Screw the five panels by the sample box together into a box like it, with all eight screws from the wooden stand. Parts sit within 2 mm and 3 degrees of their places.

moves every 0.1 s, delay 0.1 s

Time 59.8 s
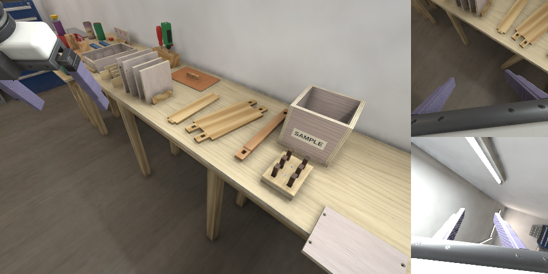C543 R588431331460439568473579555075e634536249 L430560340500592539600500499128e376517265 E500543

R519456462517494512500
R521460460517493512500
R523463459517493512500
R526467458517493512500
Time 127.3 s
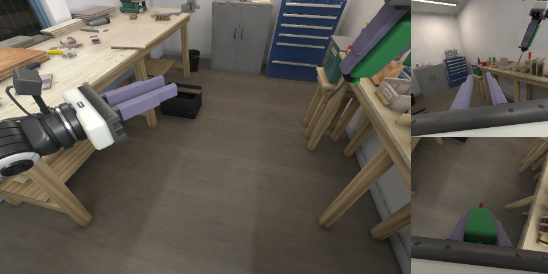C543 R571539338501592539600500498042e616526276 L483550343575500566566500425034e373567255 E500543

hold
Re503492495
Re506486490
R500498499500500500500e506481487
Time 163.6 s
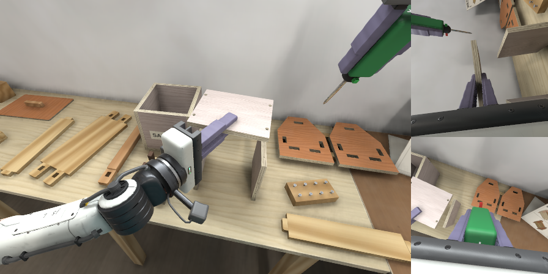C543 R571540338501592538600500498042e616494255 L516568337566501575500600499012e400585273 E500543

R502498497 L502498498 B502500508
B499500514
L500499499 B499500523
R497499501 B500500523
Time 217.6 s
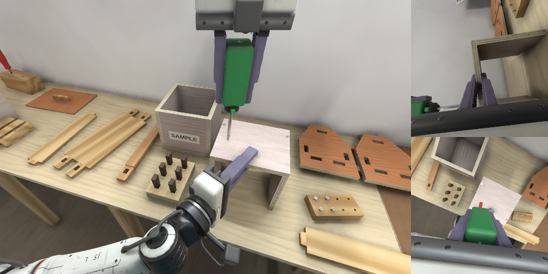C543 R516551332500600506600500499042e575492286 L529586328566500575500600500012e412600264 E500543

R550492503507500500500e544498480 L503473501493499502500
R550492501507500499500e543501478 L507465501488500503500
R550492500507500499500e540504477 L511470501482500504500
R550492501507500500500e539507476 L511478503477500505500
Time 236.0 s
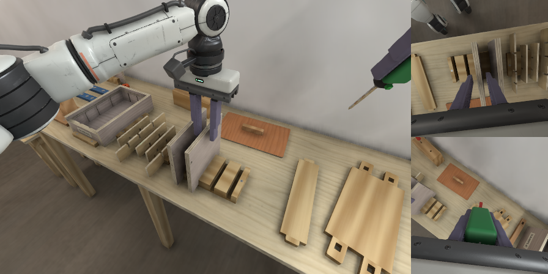C543 R584540333501592539600500498042e625506251 L501586344500600499413500549034e440533303 E500543

L499509500
hold
L500499500
hold
hold
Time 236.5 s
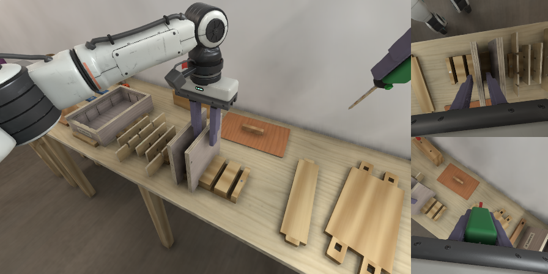C543 R584540333501592539600500498042e625506251 L501590344500600500413500549034e439535303 E500543

hold
L500500500500500500466
hold
hold
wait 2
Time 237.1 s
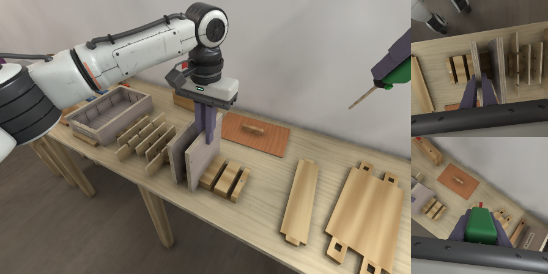C543 R584540333501592539600500498042e625506251 L501590344500600500413500549012e439535303 E500543

hold
R495495502 L500493499
R487489505 L500481499e503486500
R480483508 L500469500501500500500
R477479510 L499462500
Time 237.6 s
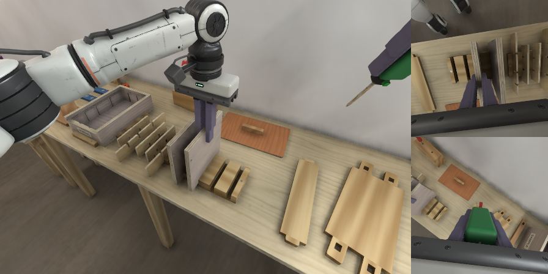C543 R581538334501592539600500498042e623503253 L501587344500600499413500549012e439532303 E500543

R479480509500499500500 L506464499502496495500
R484485507 L517473498504489486500
R490491504 L524485497507484479500
L527495497507482475500
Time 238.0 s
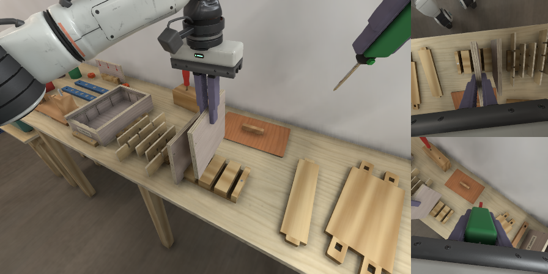C543 R572530338501592538600500499042e616497259 L505572344510599504410507542012e437527303 E500543

L528499498507481473500
L528500498507481473500e466525495
Re500499501 L528500498507481474500e472526493
L527500498507481474500
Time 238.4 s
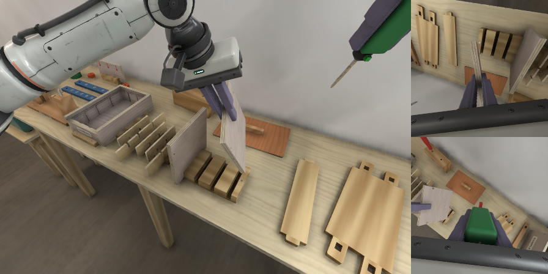C543 R571530339501592539600500499042e616496259 L517571343544587523410540518012e421537301 E500543

L526499498507481474500
L525498498507482474500
L524497498507482474500
L523497498508481473500
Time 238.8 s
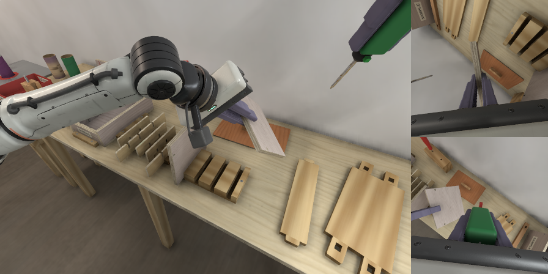C543 R571530339501592539600500499042e616497260 L527571342562565544427568503012e415552298 E500543

L523496499508481473500e524561485
L522496499508481473500
L519495499508481474500
L517496498508482476500
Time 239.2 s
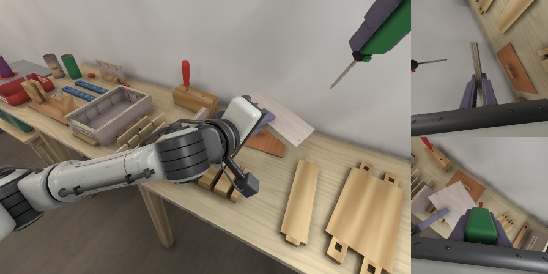C543 R571530339501592539600500499042e616497260 L539570341564528572466594495012e424577291 E500543

L513496498506485480500
L509497498505490485500
L505498499504494491500
hold
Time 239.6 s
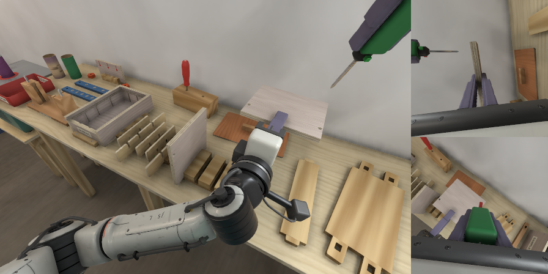C543 R571530339501592539600500499042e615497260 L545569340551503586497600499012e440595279 E500543

hold
hold
hold
hold
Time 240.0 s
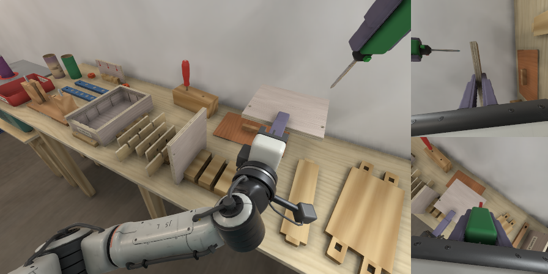C543 R571530339501592539600500499042e616497260 L545569340549500587499600500012e442596277 E500543

L499498500
hold
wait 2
B499500502
B496500508
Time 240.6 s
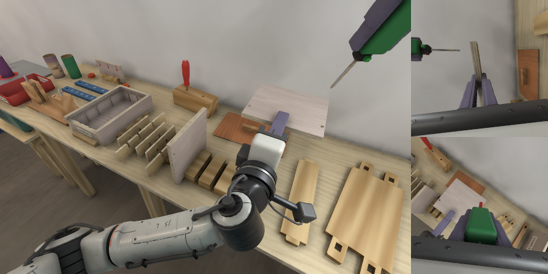C543 R571530339501592539600500499042e616497260 L545569340549500587499600500012e442596277 E500543

B492500516
B487500524
R499498499 L499498499 B483499532
R499498499 B480499539
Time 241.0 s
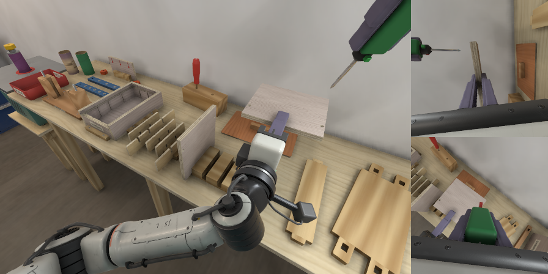C543 R571530339501592539600500499042e616497259 L545569340549500587499600500012e443596279 E500543

B476499546
R499499500 L499499500 B472499553
R498498499 B469498559
B467498565
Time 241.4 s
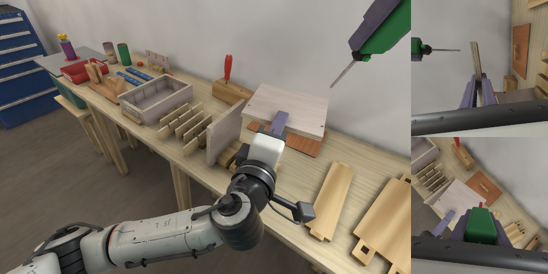C543 R571530339501592539600500499042e617496259 L545569340549500587499600500012e443596280 E500543

B465498570
B463498573
L499499499 B461497576
L499499499501499499500 B459497579
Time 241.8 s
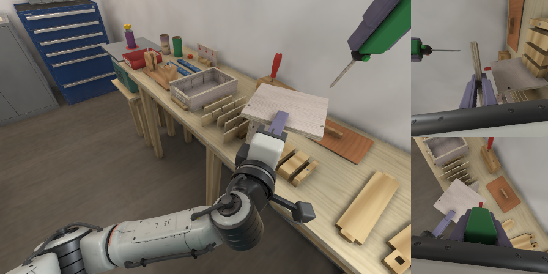C543 R571530339501592538600500499042e617496259 L545569340549500587499600500012e444596281 E500543

B458497580
B458497581
B459497581
R500499500 B459497580
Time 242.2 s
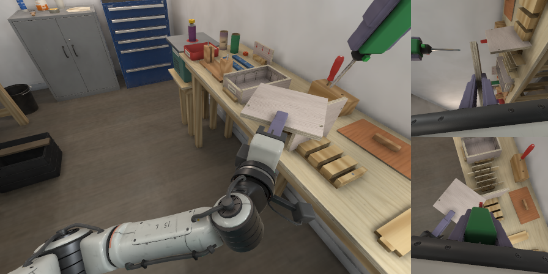C543 R571530339501592539600500499042e617496259 L544569340549500587500600500012e444596281 E500543

B460497578
B461497575
B463497572
L501499500 B465498568
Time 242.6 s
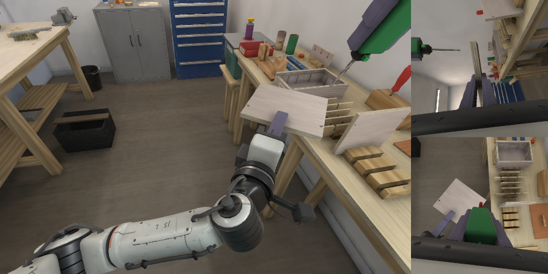C543 R571530339501592539600499499042e617496259 L545569340549500587500600500012e444596281 E500543

B468498563
R500499499 B471498557
R501499499 B474499550
B478499544
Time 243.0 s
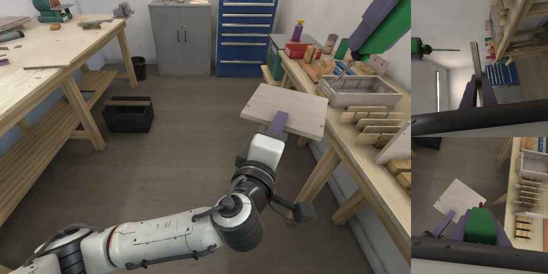C543 R571530339501592539600499499042e616496259 L545569340549500587500600500012e443596280 E500543

B481499537
L501500500 B485500529
R501499499 B489500521
B493500513
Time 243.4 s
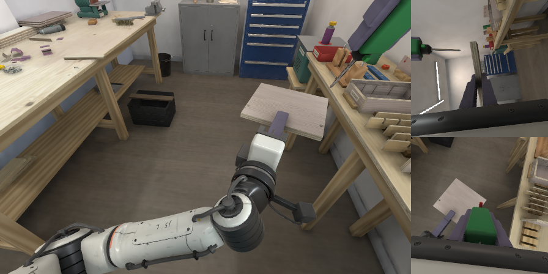C543 R571530339501592539600500499042e616496260 L545569340548500587500600500012e443596278 E500543

R501499500 L501499500500501500500
B494500501
L500499500 B484500500
R500498497 B472500500
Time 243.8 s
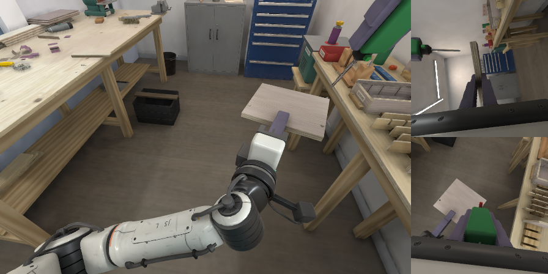C543 R571530339501592538600500499042e615496260 L545569340549501587500600499012e442596277 E500543

B462500500
B452500500
R500499499 B445500500
B440500500
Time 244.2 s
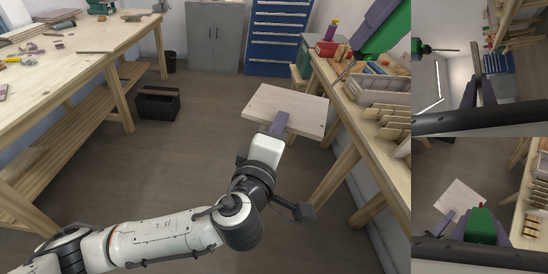C543 R571530339501592539600500499042e616496259 L545569340549500587500600500012e442596277 E500543

B437500500
B435500500
B436500500
B440500500
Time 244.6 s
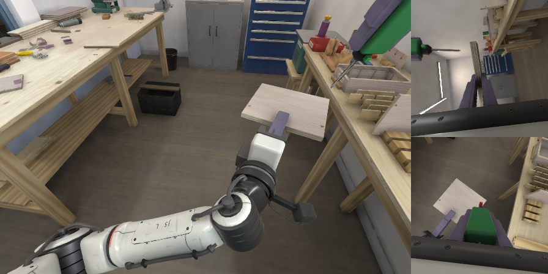C543 R571530339501592539600500499042e616497260 L545569340549500587500600500012e442596277 E500543

B445500500
B452500500
B460500500
B470500500
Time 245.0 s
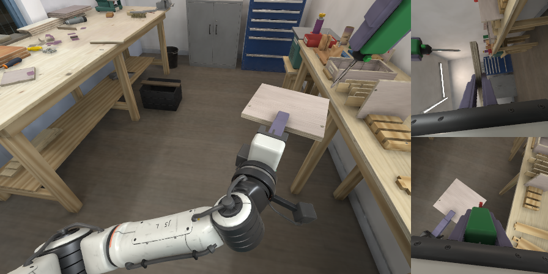C543 R571530339501592539600500499042e616497260 L545569340549500587500600500012e442596277 E500543

B481500500
B492500500
B498500496
B499500489
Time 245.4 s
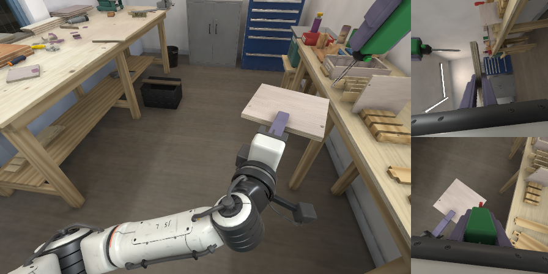C543 R571530339501592539600500499042e616497260 L545569340549500587500600500012e442596277 E500543

B497500481
B495500473
R501498498 L501499499 B493500465
B492500457
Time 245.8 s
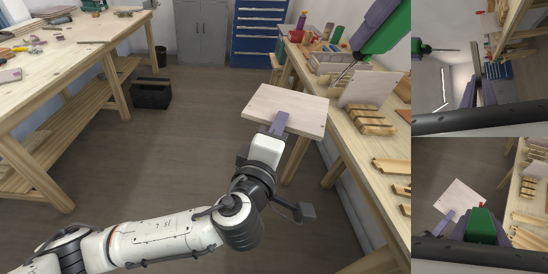C543 R571530339501592539600500499042e616497260 L545569340549500587500600500012e442596277 E500543

L501499499 B491501450
B490501444
R500499499 L500499499 B490501438
Re500497497 B489500433
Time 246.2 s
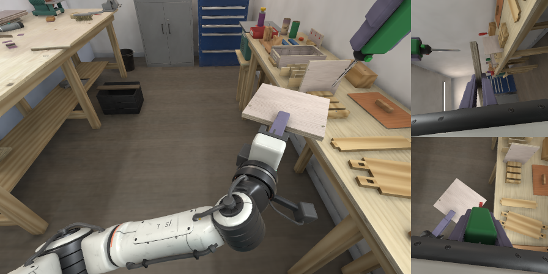C543 R572530339501592539600500499042e615497263 L545569340549500587500600500012e441596276 E500543

L501499499 B488500429
B487501425
R500498498 B486501422
B486501420
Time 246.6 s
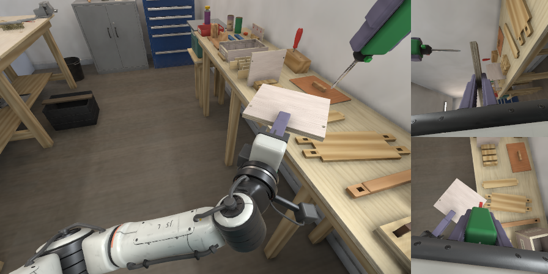C543 R572530339500592539600500499042e614496263 L546569340549500587500600500012e440596276 E500543

B486501419
R500499500500501500500 B487501419
B487501420
B486501421
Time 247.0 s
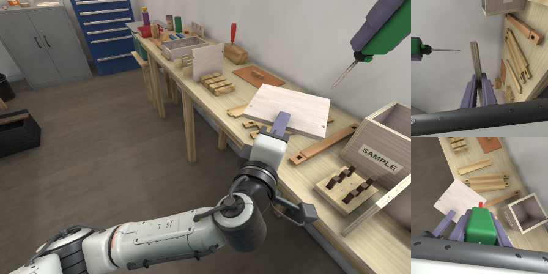C543 R572530339501592539600500498042e614496263 L546569340549500587500600500012e440596276 E500543

B486501423
B487501426
R499498499 B489501430
B489501435
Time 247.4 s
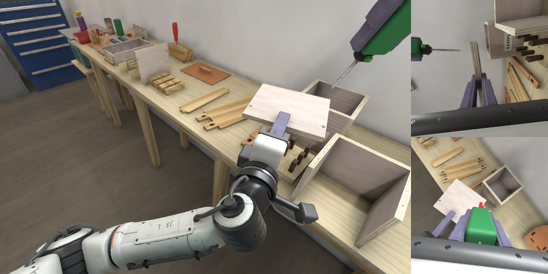C543 R572530339501592539600500498042e614496263 L546569340549500587500600500012e441596276 E500543

B490501441
B491500447
R499499500 L499499500 B492500453
B493500460
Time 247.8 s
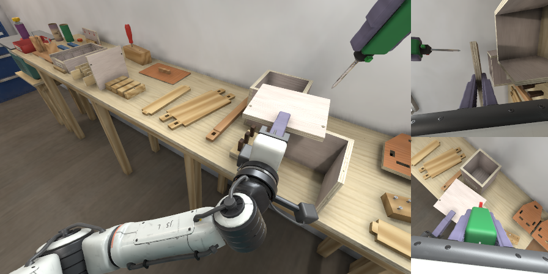C543 R572530339501592539600500498042e615496262 L546569340549500587500600500012e441596277 E500543

R499499500 L499499500 B494500467
L498499500 B496500475
R499499500 B497500484
R498499501500499500500 B499500492
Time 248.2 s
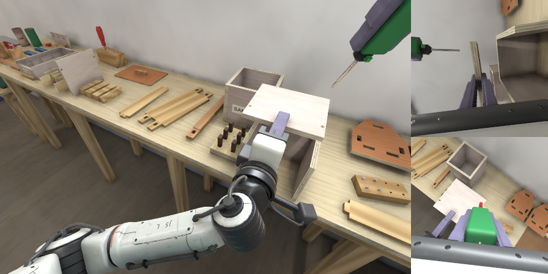C543 R572530339501592539600500498042e616496259 L545569340549500587500600500012e442596277 E500543

L499499500
hold
hold
hold
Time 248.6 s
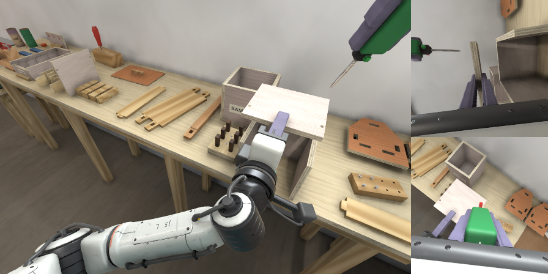C543 R571530339500592539600500499042e616496259 L545569340549500587500600500012e442596277 E500543

L500501499
L501509496501497500500
L501518493501495500500
L502521493501499499500
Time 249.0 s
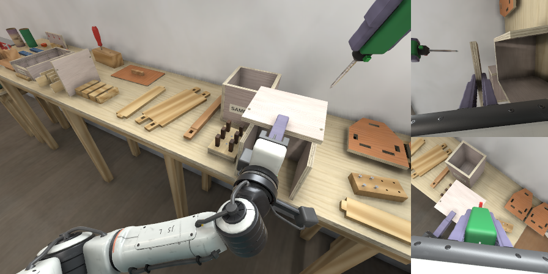C543 R571530339500592539600500499042e616496259 L545572339547500588500600500012e443597276 E500543

L501522495500504499500
L500519497
L500515498500502500500
L500512499
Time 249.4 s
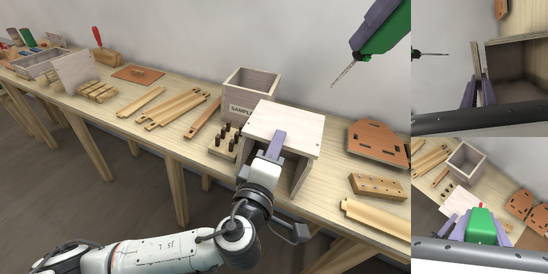C543 R571530339500592539600500499042e616496259 L546581337549500587500600500012e441600272 E500543

L500511499
L500507499
hold
hold
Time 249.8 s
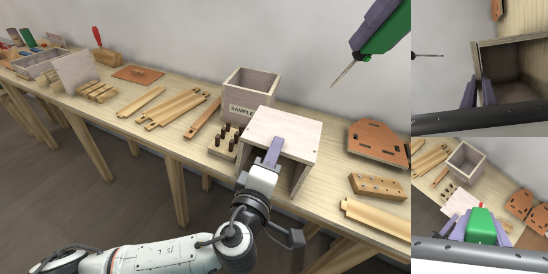C543 R571530339500592539600500499042e616496259 L546585337550500587500600500012e439602270 E500543

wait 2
R509509497498500500500 L500500501
R520520493495500500500 L500502501
R529530491493500500500 L500503501
R534535490491500500500 L500504500500500501500
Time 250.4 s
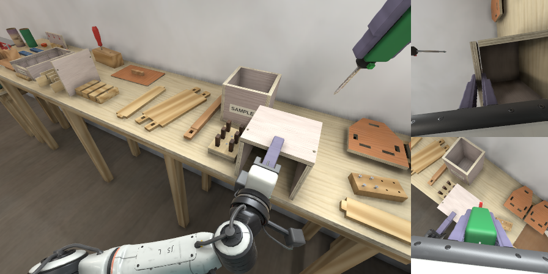C543 R576534338500593536600500499042e618499258 L546586337550500587500600500012e440602270 E500543

R536537488491500500500 L500504500499500501500
R537537488491500500500e515520490 L500506500
R538538488491500500500e512517491 L500506500498500501500
R537538489490500499500e510517492
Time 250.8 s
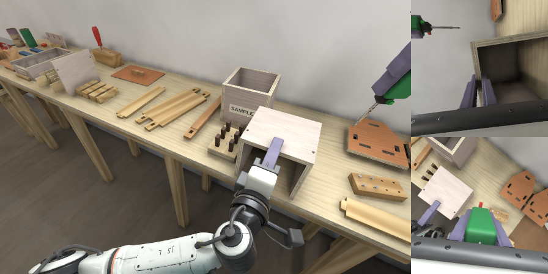C543 R591551333500597523600500499042e625509255 L546586338550500587500600500012e439602270 E500543

R537538489490500499500e509517494
R537537490491500500500e508516494
R534535490492500500500e506514495
R530532491493500499500e504512498
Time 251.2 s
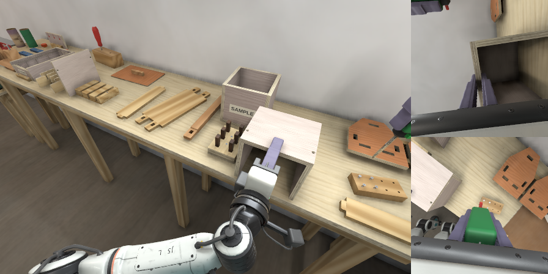C543 R608568328500600509600501499042e630516252 L546587338550500587500600500012e439602270 E500543

R520526494495501499500e503509499
R511522497e502506500
R504518499499500500500
R501516500
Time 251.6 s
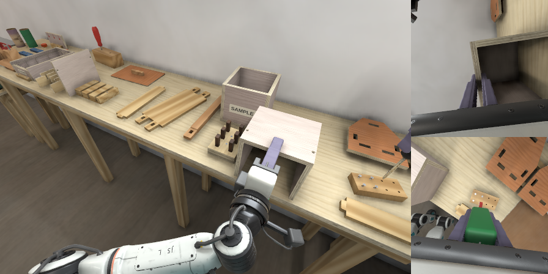C543 R617580325500600501600500499042e631521251 L546586338550500587500600500012e439602270 E500543

R500509501
hold
hold
hold
R500499500
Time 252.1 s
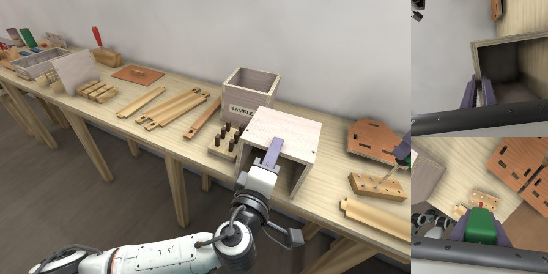C543 R617585325500600500600500499042e631522251 L546586338550500587500600500012e439602270 E500543

R500501500
R500503500
R500505500
R500507500
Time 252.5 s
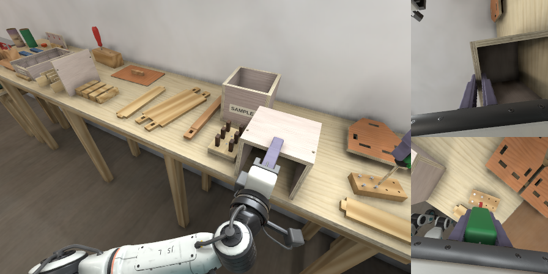C543 R617586325500600500600500499042e632522251 L546586338550500587500600500012e439602270 E500543

R500507500
R500506500
R500505500
R500505500500500500500
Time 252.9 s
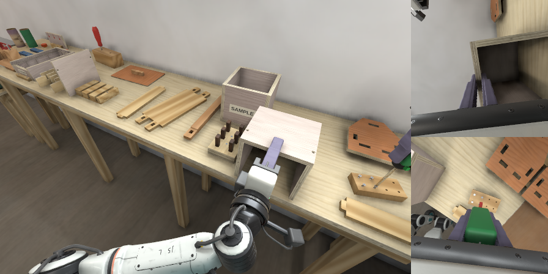C543 R617588325500600501600500499042e632523251 L546586338550500587500600500012e440602270 E500543

hold
hold
R501499500
R500488500
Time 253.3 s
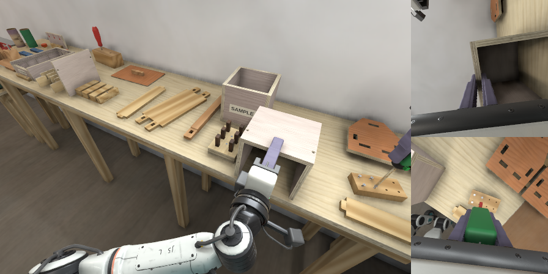C543 R617588325500600501600500499042e632523251 L546586338550500587500600500012e440602270 E500543

R498477500500500500500
R495473500
R486473499500501499500
R473472499500502500500e494485506
